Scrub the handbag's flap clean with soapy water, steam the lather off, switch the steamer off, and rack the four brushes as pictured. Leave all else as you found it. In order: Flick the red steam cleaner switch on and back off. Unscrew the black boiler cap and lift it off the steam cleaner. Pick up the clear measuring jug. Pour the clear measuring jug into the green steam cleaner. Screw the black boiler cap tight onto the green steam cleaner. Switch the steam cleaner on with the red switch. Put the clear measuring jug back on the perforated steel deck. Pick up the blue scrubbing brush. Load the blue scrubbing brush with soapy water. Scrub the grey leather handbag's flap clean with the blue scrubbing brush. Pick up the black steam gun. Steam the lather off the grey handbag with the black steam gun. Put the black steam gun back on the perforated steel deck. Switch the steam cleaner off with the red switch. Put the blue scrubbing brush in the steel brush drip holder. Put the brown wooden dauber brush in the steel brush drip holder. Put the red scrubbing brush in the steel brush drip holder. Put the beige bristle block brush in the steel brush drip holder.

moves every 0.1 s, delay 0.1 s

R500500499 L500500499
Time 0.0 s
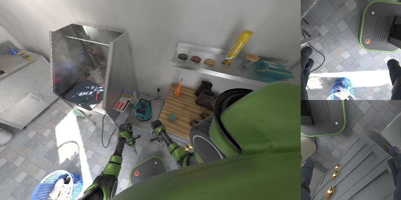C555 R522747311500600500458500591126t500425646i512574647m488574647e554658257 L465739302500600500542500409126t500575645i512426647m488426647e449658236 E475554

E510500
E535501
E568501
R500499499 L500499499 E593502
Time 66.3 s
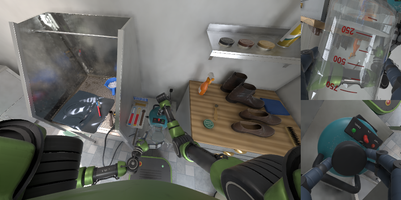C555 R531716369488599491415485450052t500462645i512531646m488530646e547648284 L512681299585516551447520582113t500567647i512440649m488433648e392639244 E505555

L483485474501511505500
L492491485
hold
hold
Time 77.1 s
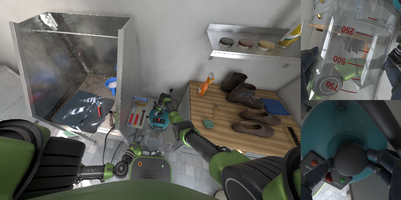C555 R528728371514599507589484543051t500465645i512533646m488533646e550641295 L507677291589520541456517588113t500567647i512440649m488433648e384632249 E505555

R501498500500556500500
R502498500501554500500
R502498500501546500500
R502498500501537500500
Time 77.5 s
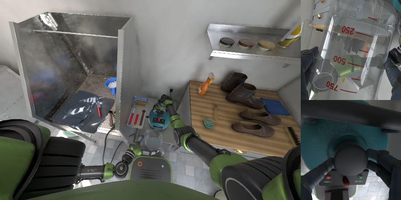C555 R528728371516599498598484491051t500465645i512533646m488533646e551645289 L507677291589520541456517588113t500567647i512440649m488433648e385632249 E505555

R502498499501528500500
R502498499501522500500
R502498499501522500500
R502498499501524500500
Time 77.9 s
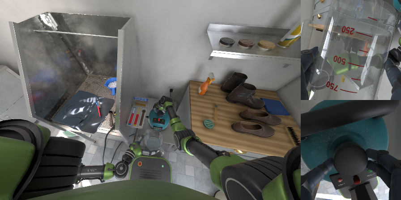C555 R528728371514599493591484462051t500465645i512533646m488533646e551647286 L507677291589520541456517588113t500567647i512440649m488433648e384632249 E505555

R502498499501527500500
R502498500501529499500
R503498501501530499500
R504498502501530499500m500478494
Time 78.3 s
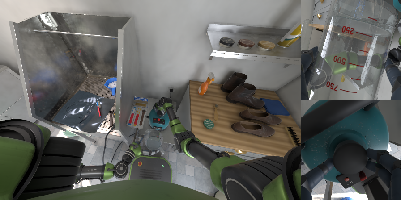C555 R528728371511599489576484437050t500465645i512534647m488529646e551648284 L507677291589520541456517588113t500567647i512440649m488433648e385632250 E505555

R505498503501527499500
R506498503501522499500i500473492m500484495
R506498502501515499500
hold
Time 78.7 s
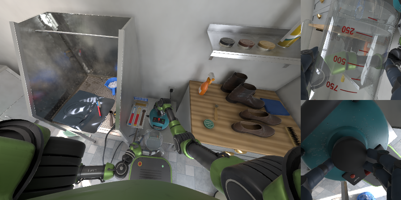C555 R527728371508599487560484421047t500465645i512533646m488525645e551649283 L507677291589520541456517588113t500567647i512440649m488433648e385633249 E505555

Rt500531490m500487496
hold
hold
hold
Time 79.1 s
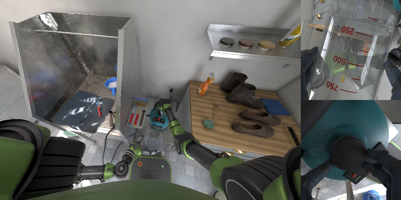C555 R527728371508599487558485420046t500465644i512533646m488524645e551649282 L507677291589520541456517588113t500567647i512440649m488433648e385633249 E505555

R503498500500502500500t500516496i500486497m500494498
R501498500500501500500t500499500i500499500m500499500
R502492501t500498500i500501500m500502500
R503484501500500500500t500498500i500503500m500503500
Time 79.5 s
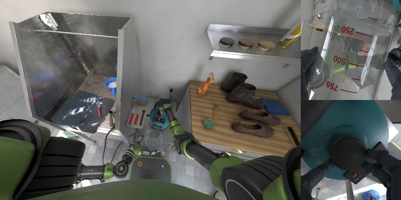C555 R527728371508599487558485420049t500463645i512534647m488525645e551649283 L507677291589520541456517588113t500567647i512440649m488433648e385633249 E505555

R505477500500497500500t500498500i500504500m500504500
R506476496500493499500t500494500i500508500m500513501
R509482488500485499500t500492500i500506500m500513501
R512488481500478499500t500496501m500511501
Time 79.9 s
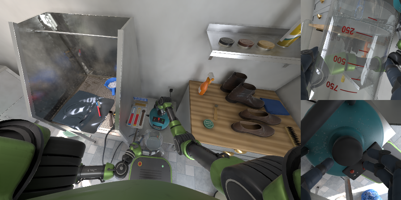C555 R528722371509599487561485423060t500459645i512539647m488533646e552650280 L507677291589520541456517588113t500567647i512440649m488433648e384632249 E505555

R514493476500472499500t500500501
R514495474500470499500i500501500m500503500
R514496474500469499500
R514497475499471499500m500501500
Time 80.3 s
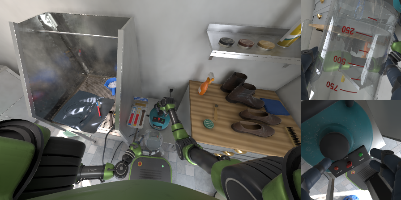C555 R533719363514599492584484449067t500457646i512541647m488541646e554653274 L507677291589520541456517588113t500567647i512440649m488433648e384632249 E505555

R510498482499479499500
hold
hold
hold
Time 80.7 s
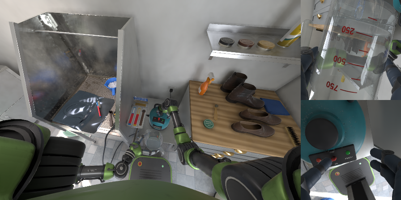C555 R535719359516598494592483465067t500457646i512542647m488542646e555654271 L507677291589520541456517588113t500567647i512440649m488433648e384632249 E505555

hold
R501506499
R501513499
R501519499
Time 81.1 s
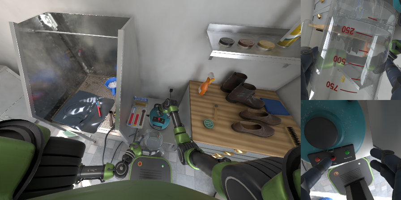C555 R536720359516598494592482465067t500457646i512542647m488542646e555654271 L507677291589520541456517588113t500567647i512440649m488433648e384632249 E505555

R500520499
R500517497
R499513494
R499508490
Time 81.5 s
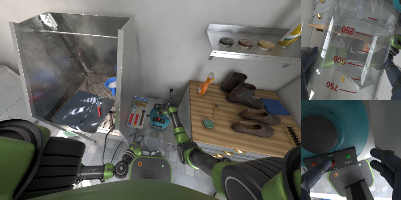C555 R536726359517598493592482465067t500457646i512542647m488542646e555654271 L507677291589520541456517588113t500567647i512440649m488433648e384632249 E505555

R498503488
R498501485
R498500483
R498491487
